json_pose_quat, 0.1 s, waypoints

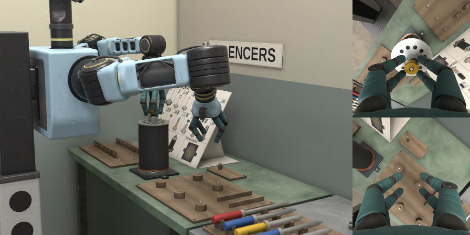R 462 -132 166, 32 27 -91, 64 -77 -1, 34, tips 19 -25 131, 19 25 131, -19 25 131, -19 -25 131. L 394 109 210, 0 0 -100, 74 67 0, 22, tips 18 20 131, 19 -19 131, -19 -19 131, -19 19 131. Base. Camera -391 -1379 502, 50 85 -18, 86 -51 0
{"right": {"position": [0.462, -0.132, 0.166], "rotation": [0.077, -0.919, -0.330, -0.200], "gripper": 0.034, "thumb": [0.019, -0.025, 0.131], "index": [0.019, 0.025, 0.131], "middle": [-0.019, 0.025, 0.131], "ring": [-0.019, -0.025, 0.131]}, "left": {"position": [0.394, 0.109, 0.210], "rotation": [0.000, -0.407, -0.914, 0.000], "gripper": 0.022, "thumb": [0.018, 0.020, 0.131], "index": [0.019, -0.019, 0.131], "middle": [-0.019, -0.019, 0.131], "ring": [-0.019, 0.019, 0.131]}, "base": [0.000, 0.000, 0.000]}

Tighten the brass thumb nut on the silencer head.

{"right": {"rotation": [0.076, -0.919, -0.327, -0.205], "index": [0.019, 0.026, 0.131], "middle": [-0.019, 0.026, 0.131]}, "left": {"position": [0.394, 0.109, 0.209], "rotation": [0.000, -0.405, -0.914, 0.001], "ring": [-0.019, 0.018, 0.131]}}
